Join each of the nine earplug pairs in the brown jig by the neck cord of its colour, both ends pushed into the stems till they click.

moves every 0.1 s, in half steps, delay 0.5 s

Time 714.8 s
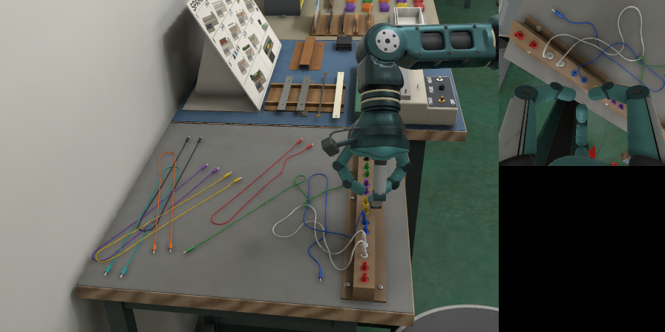C533 R543653450493600496498504600020t500482637i516509637m484509637e612593478

R480500479515402532500t500499502i502501502m498501502
R480500479519402531500m498501502
R478500477523402531500
R478500477525402528500
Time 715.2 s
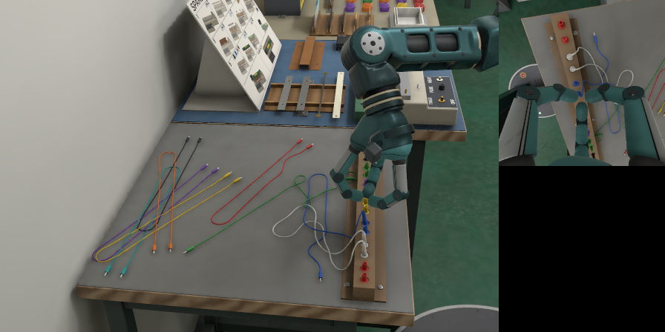C533 R539653445477596484431495572010t500486635i511506634m489506634e606593477

R480500477525402528500
R478500477527402528500
R480500477529402526500
R478498477529402526500
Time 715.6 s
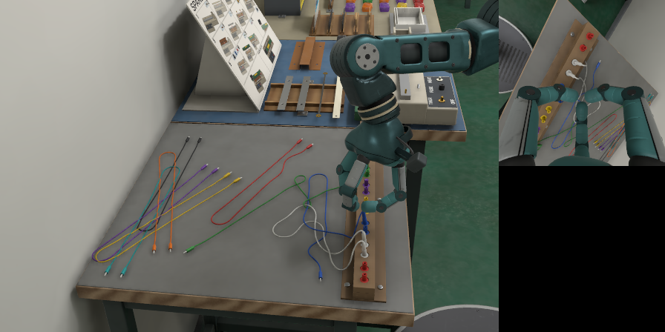C533 R534653440469592476405469504012t500485636i512507636m488507636e600593475

R478500477528402522500
R480500477528400520500
R478498477527400516500
R478500479526400512500
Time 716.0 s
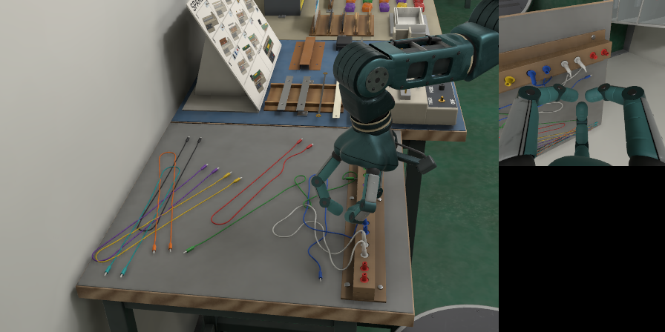C533 R530653435470591470438458434013t500485636i513507636m487507636e595592471

R478500479522398509500
R480504479517402505500
R483526485511426504500
R490552491507452503500
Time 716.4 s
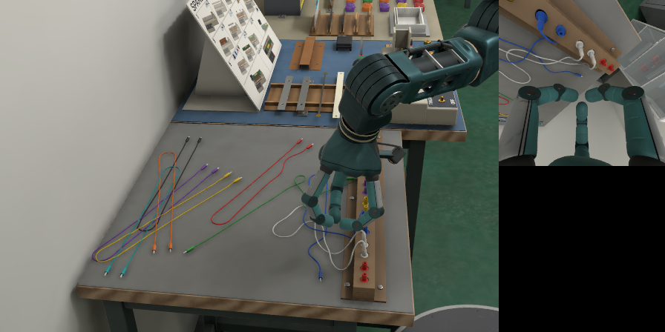C533 R525653430479593470508471405013t500485636i513507636m487507636e594592468

R497558496502476502500
R500548498
R502526502
R502508502
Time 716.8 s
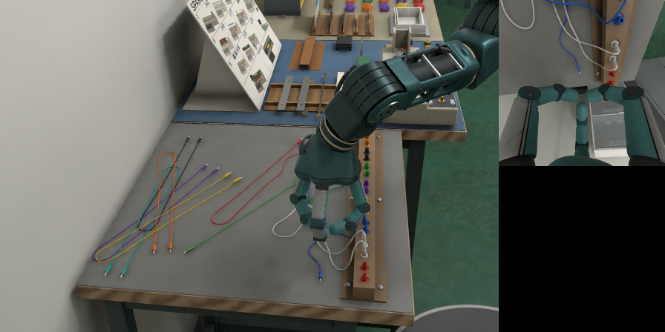C533 R521654425495596474572486432013t500485636i513507636m487507636e591591466

hold
hold
R500518500
R500536502
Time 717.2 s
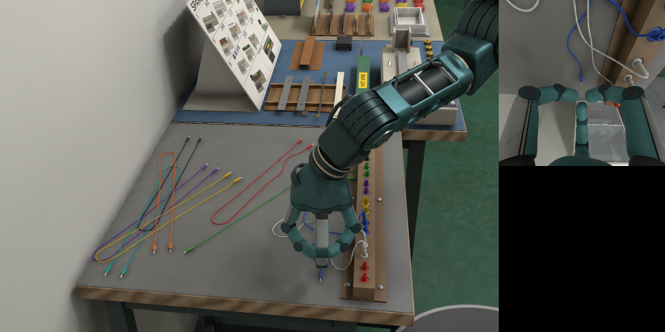C533 R520665425498597476582488444013t500485636i513507636m487507636e589590465

R500538502
R498530502
R498522500
R500514500502500500500
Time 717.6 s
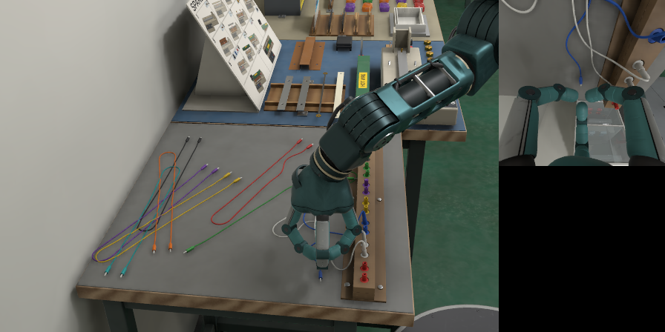C533 R520665425498597475582488444013t500485636i513507636m487507636e589590465

R502508500
hold
Ri502501501
Rt500503500i499499501m502499500
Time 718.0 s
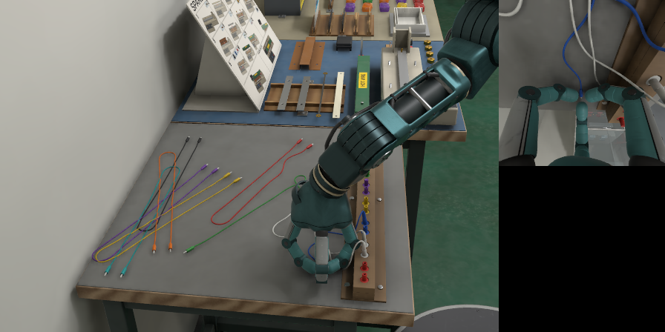C533 R520673425498597475582488444013t500485636i513507636m487507636e587590463

Rt500505500i497498501m504498500
Rt500505500m504498500
Rt500504500i496498500m504497500
Rt500499500i500500501m504497500
Rm502499500
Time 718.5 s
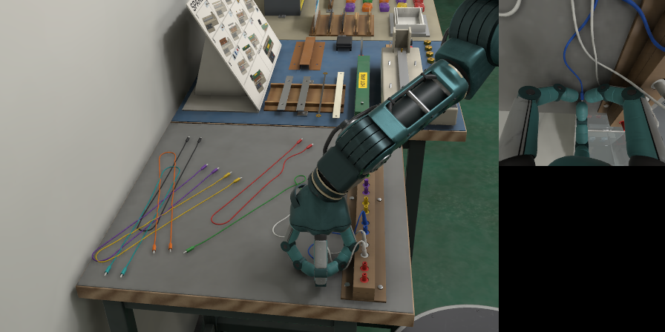C533 R520674425498597476582488444013t500485636i512507636m487507636e585589462

Rt500503498i497498498m502499498
R502504502500500500500t500505497i494497495m504498496
Rt500507496i492496494m506496495
hold
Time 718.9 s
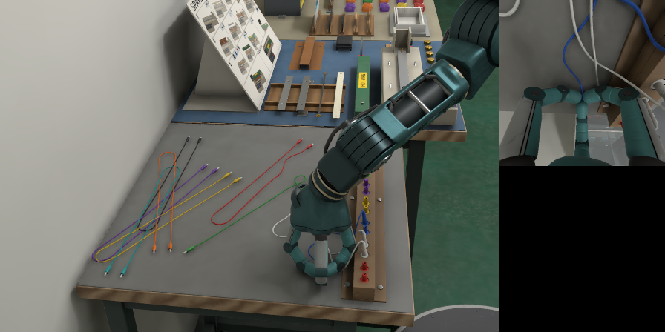C533 R520674425498597476582488444004t500490637i509505637m491505636e585589463

R502504502
hold
hold
R502494502
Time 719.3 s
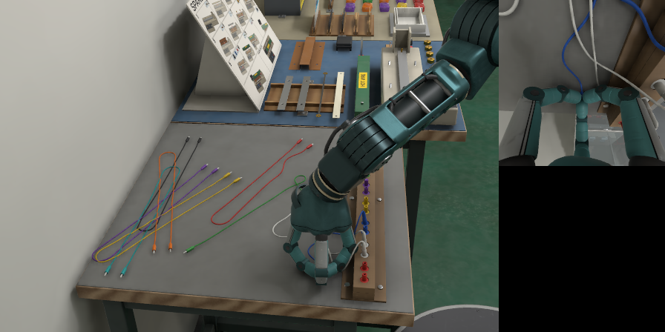C533 R520674425498597476582488444003t500490636i509505636m492505636e586589463

R502480502
R500458500
R500440500
R499420496496508501500
R497410492490520502500
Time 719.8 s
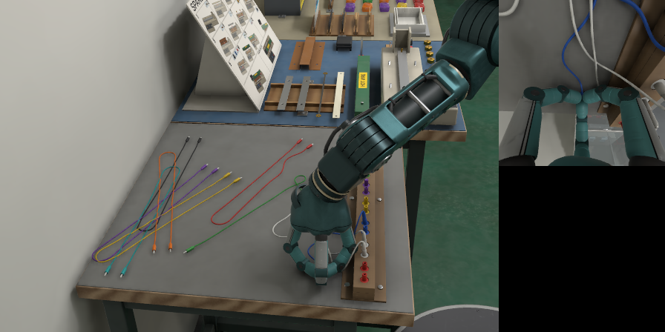C533 R520674425498597476582488444003t500490636i509505636m492505636e585589463

R489434482476548500500
R483464470461576496500
R481482469454590493500
R479488471451592488500
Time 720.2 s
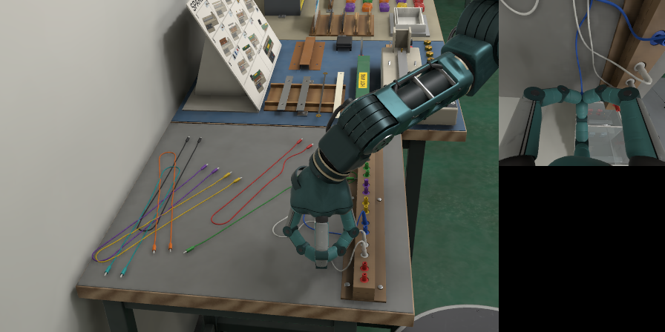C533 R520663425497597476581488443003t500490636i509505636m492505636e589590465

R479492481453592484500
R479494493456594481500
R481496507462596480500
R483498517466596477500
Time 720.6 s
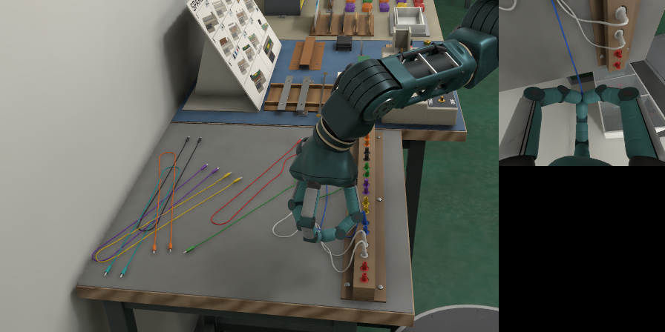C533 R517651420484590459551472419003t500490636i509505636m492505636e590591466

R488502526469596475500
R495504533473596474500
R509506539477596471500
R522508545480596467500
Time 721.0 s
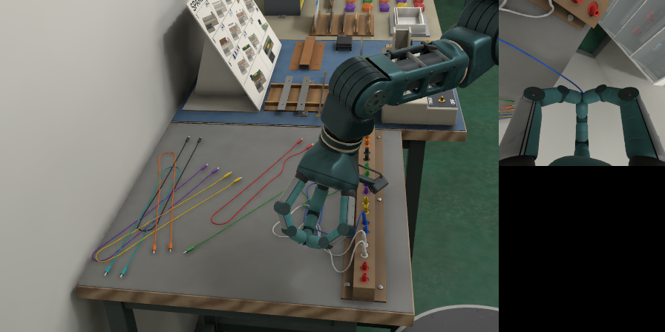C533 R512649416460577450485441421003t500490636i509505636m492505636e589590466

R534510547486598464500
R542508546493598461500
R556508543497596458500
R565506538501594457500
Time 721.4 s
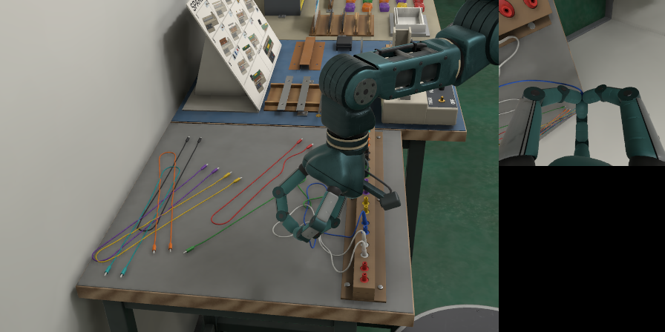C533 R510649422445576466435435460003t500490636i509505636m492505636e588590466

R579506534506594452500
R587502526512590449500
R589502522516582451500
R580502517519572456500
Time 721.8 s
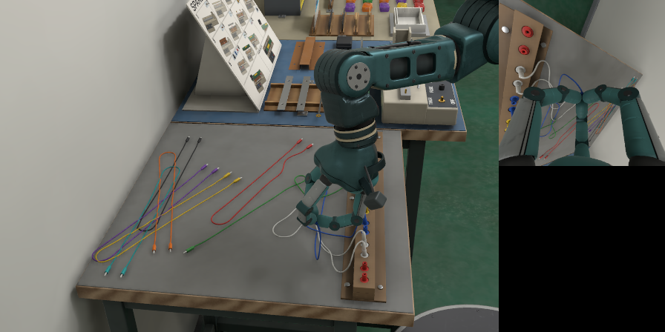C533 R518651434457590501415459533003t500490636i509505636m492505636e588590468

R559510513517552469500
R536518506513530482500
R517514503507514491500
hold
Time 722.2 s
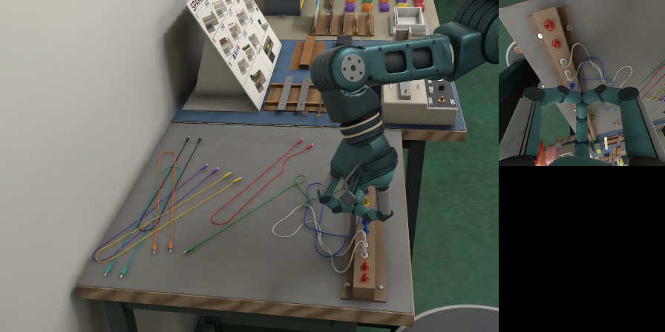C533 R537653441500597523445481581003t500490636i509505636m492505636e588591469

hold
R479508510
R463518518500498500500
R466530516
